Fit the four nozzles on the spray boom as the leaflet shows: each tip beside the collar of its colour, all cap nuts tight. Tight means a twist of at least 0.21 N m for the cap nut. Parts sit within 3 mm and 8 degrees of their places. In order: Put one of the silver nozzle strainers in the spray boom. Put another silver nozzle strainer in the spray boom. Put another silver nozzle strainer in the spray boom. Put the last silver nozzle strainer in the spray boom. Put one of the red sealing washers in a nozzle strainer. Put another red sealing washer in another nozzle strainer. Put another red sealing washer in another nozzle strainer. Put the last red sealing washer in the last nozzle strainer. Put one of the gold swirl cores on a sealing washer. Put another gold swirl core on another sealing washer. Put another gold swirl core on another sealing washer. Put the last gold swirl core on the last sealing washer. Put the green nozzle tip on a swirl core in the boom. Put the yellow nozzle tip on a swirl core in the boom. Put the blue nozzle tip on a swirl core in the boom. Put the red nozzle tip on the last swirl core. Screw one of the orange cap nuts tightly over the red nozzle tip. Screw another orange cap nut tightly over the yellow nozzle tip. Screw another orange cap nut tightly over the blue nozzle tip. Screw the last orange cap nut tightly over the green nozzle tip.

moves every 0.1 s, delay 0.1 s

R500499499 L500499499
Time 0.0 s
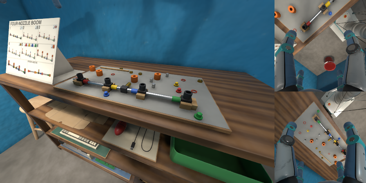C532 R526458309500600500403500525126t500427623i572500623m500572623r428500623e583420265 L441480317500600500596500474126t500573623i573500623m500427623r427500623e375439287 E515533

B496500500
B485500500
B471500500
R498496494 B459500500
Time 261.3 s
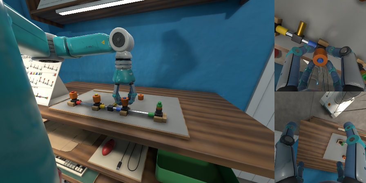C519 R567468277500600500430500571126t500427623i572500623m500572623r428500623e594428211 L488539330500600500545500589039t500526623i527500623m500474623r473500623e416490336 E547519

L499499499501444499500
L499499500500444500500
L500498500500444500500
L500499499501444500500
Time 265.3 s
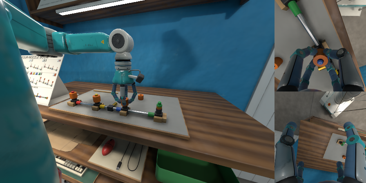C519 R567468277500600500430500571126t500427623i572500623m500572623r428500623e594428211 L489539330500600500492500400023t500519623i518500623m500482622r481500622e416485336 E547519

L499499500500547501500
L498499500499547500500
L499500500499546500500
L499500500500546500500
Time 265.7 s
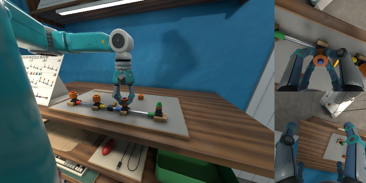C519 R567468277500600500430500571126t500427623i572500623m500572623r428500623e594428211 L488539330500600500430500428023t500519623i518500622m500482622r481500622e416484336 E547519

L499499499500546500500
L499499500500534500500
L499500500500518500500t500479488i472501482m500528483r527501483
Lt500483491i477501487m500523488r522501488
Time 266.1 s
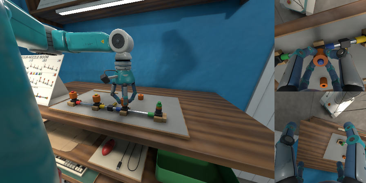C519 R567468277500600500430500571126t500427623i572500623m500572623r428500623e594428211 L488539330500600500403500476023t500519623i518500622m500482622r481500622e416483336 E547519

Lt500481490i474501484m500526485r525501486
Lt500479488i472501481m500528482r528501483
L500500500501500500500t500478487i470501480m500530481r529501482
Li471501480r529501482
L499500500500500500500i471501480r529501482
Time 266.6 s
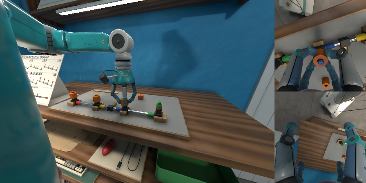C519 R567468277500600500430500571126t500427623i572500623m500572623r428500623e594428211 L488540330500600500402500479023t500519623i518500622m500482623r481500622e416483336 E547519

Li471501480r529501482
Lt500481490i474501485m500526485r525501486
L499499500500499500500t500492496i488501495m500512495r511501495
L499498500t500501500i501500500m500499500r499500500
L499498500500498500500t500502500i502500500m500498500r498500500
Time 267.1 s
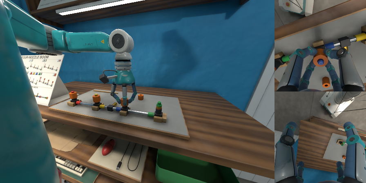C519 R567468277500600500430500571126t500427623i572500623m500572623r428500623e594428211 L488539330500600500402500480024t500519623i518500623m500481623r480500623e416483336 E547519

L499498500500496500500t500503500i503500500m500497500r497500500
L500498500501479500500t500504500i503500500m500497500r497500500
L500498500501458500500t500505500i505500500m500495500r496500500
L500498500501447499500i505500500
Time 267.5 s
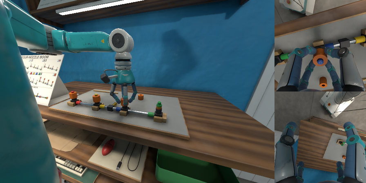C519 R567468277500600500430500571126t500427623i572500623m500572623r428500623e594428211 L488539330500600500406500466031t500522623i522500623m500478623r477500623e416483336 E547519

L499499500500444499500t500502500
L499499499500443500500i502500500
L500499499501444500500
L500498499501443500500
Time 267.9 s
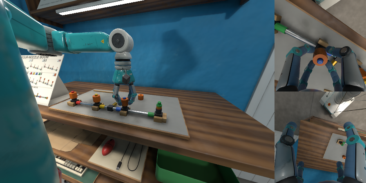C519 R567468277500600500430500571126t500427623i572500623m500572623r428500623e594428211 L488539330500600500459500409038t500526623i526500623m500474623r474500623e416484336 E547519

L500498499501444499500
L500499500501443499500
L500499500500443499500
L499499499500444500500
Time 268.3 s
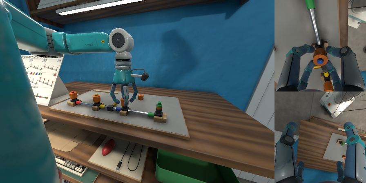C519 R567468277500600500430500571126t500427623i572500623m500572623r428500623e594428211 L488539330500600500541500409039t500526623i526500623m500474623r474500623e416486336 E547519

L499499499501443500500
L500499500501443500500
L500498499501443500500
L499499499500444499500
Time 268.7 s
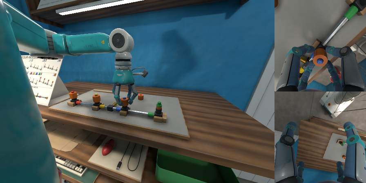C519 R567468277500600500430500571126t500427623i572500623m500572623r428500623e594428211 L488539330500600500595500470039t500526623i526500623m500474623r474500623e416487336 E547519

L499499499501444499500
L499499500501444500500
L500498499500444500500
L500499500500443500500
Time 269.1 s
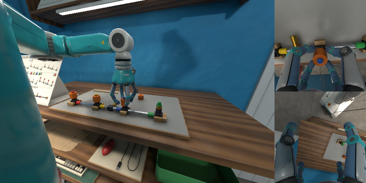C519 R567468277500600500430500571126t500427623i572500623m500572623r428500623e594428211 L488539330500600500586500551039t500526623i526500623m500474623r474500623e416489336 E547519

L500499500501443500500
L500499499501443500500
L499499499501444500500
L499499499501444500500
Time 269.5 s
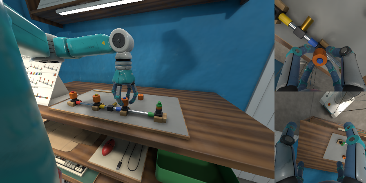C519 R567468277500600500430500571126t500427623i572500623m500572623r428500623e594428211 L489539330500600500520500598039t500526623i526500623m500474623r474500623e416491335 E547519

L500498500501443499500
L500498500501443499500
L499499499500445500500
L499499499500463500500
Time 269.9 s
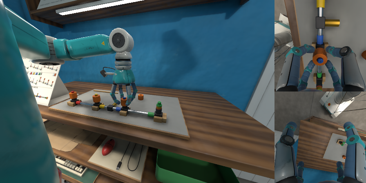C519 R567468277500600500430500571126t500427623i572500623m500572623r428500623e594428211 L488539330500600501440500580039t500526623i526500623m500474623r474500623e416493335 E547519

L500499499500484500500
hold
hold
Lt500498500i498500500m500503500r502500500
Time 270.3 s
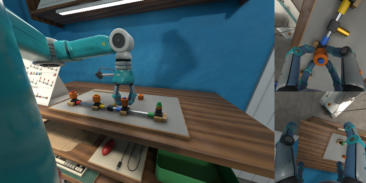C519 R567468277500600500430500571126t500427623i572500623m500572623r428500623e594428211 L488539330500600500417500555039t500526623i526500623m500474623r474500623e417494335 E547519

L499498500500501500500t500495500i495500500m500505500r504500500
Lm500505500
L500499500500502500500t500495500i495500500m500505500r504500500
L500499500500503500500t500495500i495500500m500505500r504500500
L500499499500517500500t500501500i495500500m500505500r504500500
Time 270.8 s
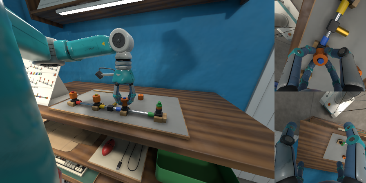C519 R567468277500600500430500571126t500427623i572500623m500572623r428500623e594428211 L488539330500600500418500557030t500522623i522500623m500479623r478500623e416494335 E547519

L499499499500534500500t500501500i500500499m500501500r505500501
L499500500500544500500t500494498i494500497m500506497r505500498
L499500500500547500500t500485494i482500491m500518491r517500492
L499499499499547500500t500482491i475500487m500524486r522500486
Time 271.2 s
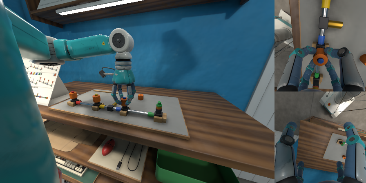C519 R567468277500600500430500571126t500427623i572500623m500572623r428500623e594428211 L488539330500600500448500585028t500521623i521500623m500480624r480500624e416492335 E547519

L499499499499547500500t500484492
L500499500500546500500i477500488m500523487r521500488
L500499500500547500500
L499500500500547500500r520500489
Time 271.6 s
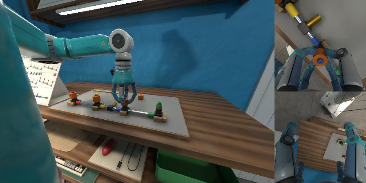C519 R567468277500600500430500571126t500427623i572500623m500572623r428500623e594428211 L488539330500600500515500599024t500519623i519500623m500481623r482500622e416491335 E547519

L499500500500546500500
L499501500500547500500t500484492r521500489
L500500500499547500500t500481490i473500485m500527484r524500486
L500500500499546501500t500479488i471500482m500529481r527500483
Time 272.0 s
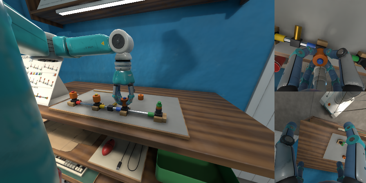C519 R567468277500600500430500571126t500427623i572500623m500572623r428500623e594428211 L488540330500600500575499566024t500519623i519500623m500481623r482500622e416489336 E547519

L500500500500546501500i470500481m500531480r528499482
L500500499500547500500
L499500499499547500500t500479488r528499482
L500499500499547500500
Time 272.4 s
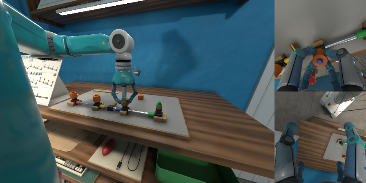C519 R567468277500600500430500571126t500427623i572500623m500572623r428500623e594428211 L488540330500600501600500504024t500519623i519500622m500481623r482500622e416488336 E547519

L500499500499547500500
L500500500500547500500
L500500500500546500500
L500500500500547500500
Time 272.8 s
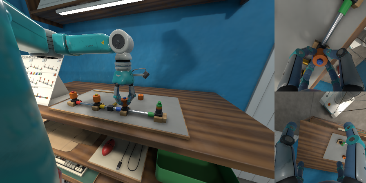C519 R567468277500600500430500571126t500427623i572500623m500572623r428500623e594428211 L488540330500600500579500439023t500519623i519500622m500482623r482500622e416486336 E547519

L500499500499547501500i470499481r528499483
L500499499499547501500i470499481r528499483
L500500500500546500500i470499481r528499483
L499500500500546500500i470499480r528499482
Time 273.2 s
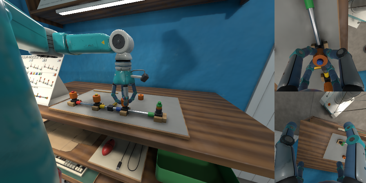C519 R567468277500600500430500571126t500427623i572500623m500572623r428500623e594428211 L488540330500600500522500402023t500519623i519500622m500482623r482500622e416485336 E547519

L499500499500546501500i470499480r528499482
L499500500500547501500i470499481r528499483
L499499500499547500500i470499481r528498483
L499499499499547500500i470498481m499530480r528498483
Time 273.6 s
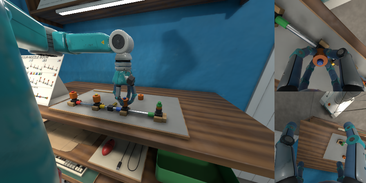C519 R567468277500600500430500571126t500427623i572500623m500572623r428500623e594428211 L488540330500600500455500411023t500519623i519500622m500482623r482500622e416484336 E547519

L499500500500547501500i470498481m499531480r528498483
L499500500500546501500i470498481m499531480r528498483
L499500499500537500500i470498481m499531480r528498483
L499500499500522500500i470498481m499531480r528498483
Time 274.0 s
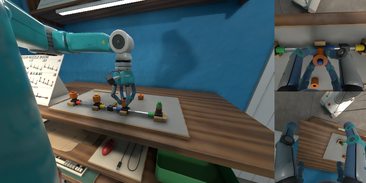C519 R567468277500600500430500571126t500427623i572500623m500572623r428500623e594428211 L488540330500600500408500460023t500519623i519500622m500482623r482500622e416484336 E547519

L499500500500510500500i470498481m499530480r528498483
Li470498481m499531480r528498483
Li470498481m499530480r527498483
Lt500478487i470498480m499531480r527498483
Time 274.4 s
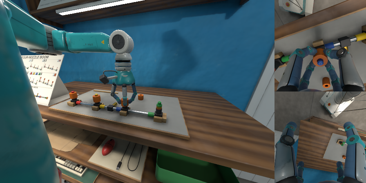C519 R567468277500600500430500571126t500427623i572500623m500572623r428500623e594428211 L488540330500600500402500480023t500519623i519500622m500482623r482500622e416483336 E547519

Li470498480m499531480r527498483
Li470498480m499531480r527498483
Li470498480m499531480r527498483
L499499499t500485492i479498488m499521488r519498490
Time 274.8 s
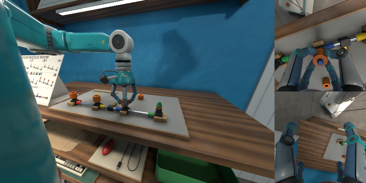C519 R567468277500600500430500571126t500427623i572500623m500572623r428500623e594428211 L488540330500600500402500480023t500519623i519500622m500482623r482500622e416483336 E547519

Lt500496498i495500498m500506498r505500498
L499498500500498500500t500501500i501500500m500499500r499500500
L499498500500497500500t500502500i502500500m500498500r498500500
L499498499501491500500t500503500i503500500m500497500r497500500
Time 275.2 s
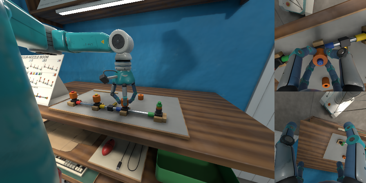C519 R567468277500600500430500571126t500427623i572500623m500572623r428500623e594428211 L488540330500600500402500479027t500520623i521500623m500480623r480500623e416483336 E547519

L500498499501471500500t500505500i504500500m500495500r495500500
L500498500500452500500i504500500m500495500r495500500
L500499500500445500500
L499499499501444500500m500498500
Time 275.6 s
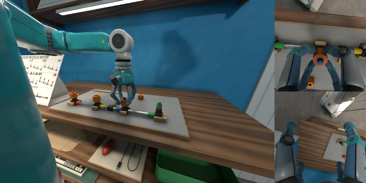C519 R567468277500600500430500571126t500427623i572500623m500572623r428500623e594428211 L488539330500600500424500435036t500525623i524500623m500475623r476500623e416484336 E547519

L499499499501443499500t500501500
L500499499501443499500
L500498500500444500500
L500498500500444500500
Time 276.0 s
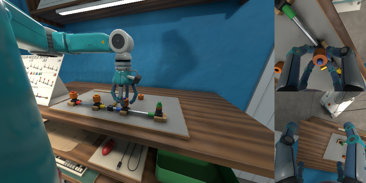C519 R567468277500600500430500571126t500427623i572500623m500572623r428500623e594428211 L488540330500600500498500400039t500526623i526500623m500474623r474500623e416485336 E547519

L499499499501443500500
L499499499501443499500
L500499499501443499500
L500499500501443500500
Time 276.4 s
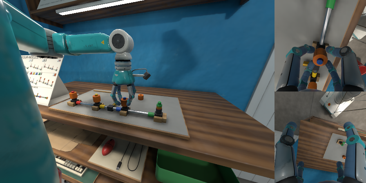C519 R567468277500600500430500571126t500427623i572500623m500572623r428500623e594428211 L488540330500600500573500432039t500526623i526500623m500474623r474500623e416486336 E547519

L500499500500444500500
L499498499500443500500
L499498499501443500500
L500499499501443500500
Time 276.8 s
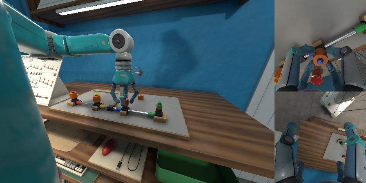C519 R567468277500600500430500571126t500427623i572500623m500572623r428500623e594428211 L488539330500600500600500509039t500526623i526500623m500474623r474500623e416488336 E547519

L500499499501443499500
L499499500501443499500
L499499500501443500500
L500499500500444500500
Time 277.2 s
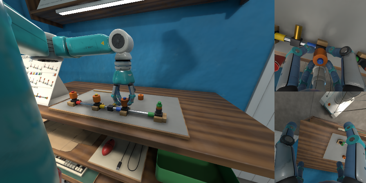C519 R567468277500600500430500571126t500427623i572500623m500572623r428500623e594428211 L488540330500600500559500581039t500526623i526500623m500474623r474500623e416489335 E547519

L500499499500443500500
L499499499501444500500
L499499499501443500500
L500498500501443500500
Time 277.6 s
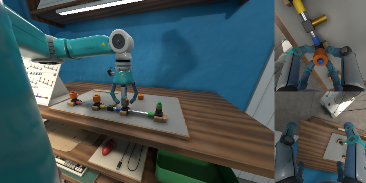C519 R567468277500600500430500571126t500427623i572500623m500572623r428500623e594428211 L488540330500600500480500598039t500526623i526500623m500474623r474500623e416491335 E547519

L500498500501444499500
L500499499500451499500
L499499499500471500500
hold
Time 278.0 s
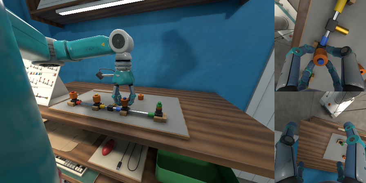C519 R567468277500600500430500571126t500427623i572500623m500572623r428500623e594428211 L488540330500600500418500558039t500526623i526500623m500474623r474500623e416494335 E547519

hold
Lt500499500i499500500m500502500r501500500
Lt500495500i496500500m500505500r504500500
L500499499500501500500
L500499499500502500500t500495500i496500500m500505500r504500500
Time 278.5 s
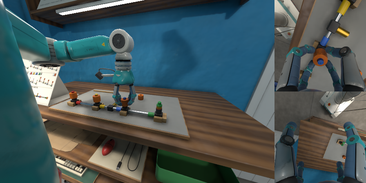C519 R567468277500600500430500571126t500427623i572500623m500572623r428500623e594428211 L488540330500600500417500555034t500524623i524500623m500476623r476500623e416494335 E547519

L500499500500503500500t500495500i496500500m500506500r504500500
L499498500500515500500t500501500i496500500m500505500r504500500
L499499499500532500500t500501500i496500500m500501500r504500500
L499500499499543500500t500499500i499500500m500503499r501500500
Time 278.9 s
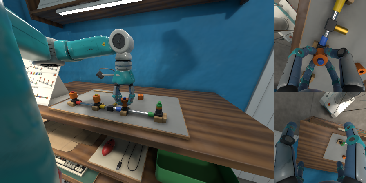C519 R567468277500600500430500571126t500427623i572500623m500572623r428500623e594428211 L488539330500600500427500568028t500521623i521500623m500480624r479500623e416494335 E547519

L499500500499547500500t500490497i489500495m500513494r511500495
L499500500500547500500t500482492i478500488m500524487r522500488
L499500500500546500500t500477487i469500480m500533478r531500480
L500499500500546500500
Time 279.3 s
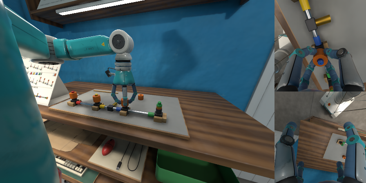C519 R567468277500600500430500571126t500427623i572500623m500572623r428500623e594428211 L488540330500600500486500599024t500519623i519500623m500481623r481500622e416492335 E547519

L500499500500547500500i471500481r529500481
L499499499500547500500
L499500499499547501500
L500500500499546501500
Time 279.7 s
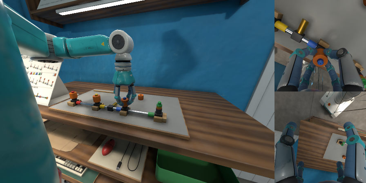C519 R567468277500600500430500571126t500427623i572500623m500572623r428500623e594428211 L488540330500600500553500585024t500519623i519500622m500482623r481500622e416490335 E547519

L500500500500547500500
L499500500500547500500
L499499500500546500500
L500499500499546500500
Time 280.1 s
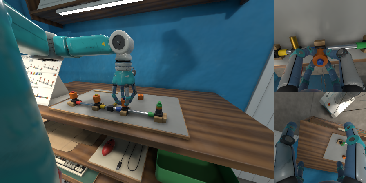C519 R567468277500600500430500571126t500427623i572500623m500572623r428500623e594428211 L488540330500600500595500532023t500519623i519500622m500482623r481500622e416489336 E547519

L499500499499547500500
L499500499500547500500
L500499500500541500500
L500499500500535500500
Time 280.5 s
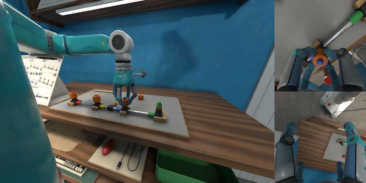C519 R567468277500600500430500571126t500427623i572500623m500572623r428500623e594428211 L488540330500600500594500465023t500519623i519500622m500482623r481500622e416487336 E547519

L499500500500531500500
L499500499500531501500
L500500500500531501500i471499482r528499482
L499500500499530500500
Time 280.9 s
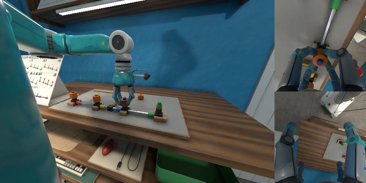C519 R567468277500600500430500571126t500427623i572500623m500572623r428500623e594428211 L488540330500600501567501426023t500519623i519500622m500482623r481500622e416486336 E547519

L499500500499530500500
L499500500500531501500
L499500499500530501500
L499500499500529500500
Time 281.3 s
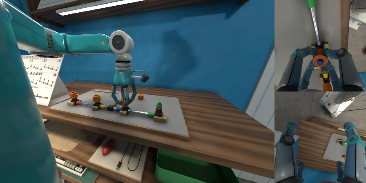C519 R567468277500600500430500571126t500427623i572500623m500572623r428500623e594428211 L488540330500600500528500404023t500519623i519500622m500482623r481500622e416486336 E547519

L499499500500523500500
L499499500500495500500
Li471499482r528499483
Li472499482r528499483
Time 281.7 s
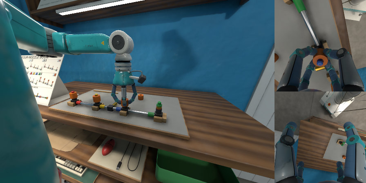C519 R567468277500600500430500571126t500427623i572500623m500572623r428500623e594428211 L488540330500600500517500401023t500519623i519500622m500482623r481500622e416485336 E547519

L500499499i472499482r528499483
Li472499482r528499482
L500499499500502500500i472499482r528499482
L500499500500512500500t500479487i472499482r528499482
